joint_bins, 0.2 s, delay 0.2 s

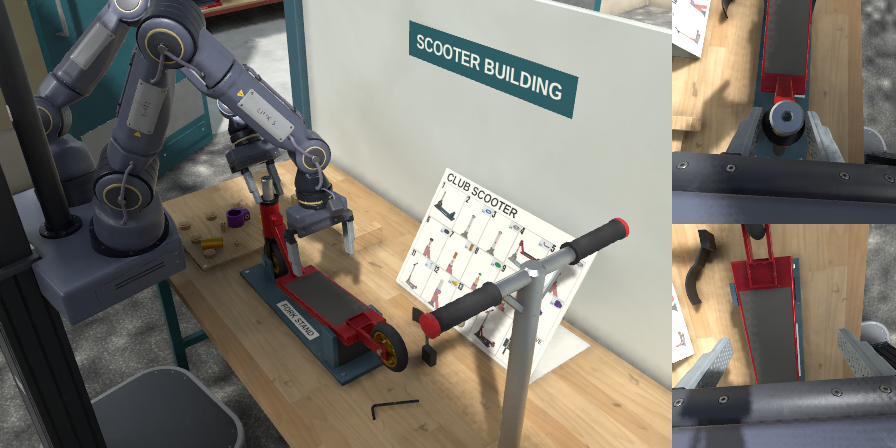R joints 38 14 -8 113 -29 38 -105, 289 -498 962, -2 -12 -99, -99 17 0, 110. L joints -30 58 15 95 10 23 110, 367 -224 965, -10 -58 -81, -99 17 0, 45. Torso joints 580. Base. Camera -388 -1318 1723, 55 63 -54, 73 -68 -5

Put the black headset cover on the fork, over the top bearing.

128 127 128 129 128 128 128 255 128 128 128 129 128 128 128 138 128 128 128 128
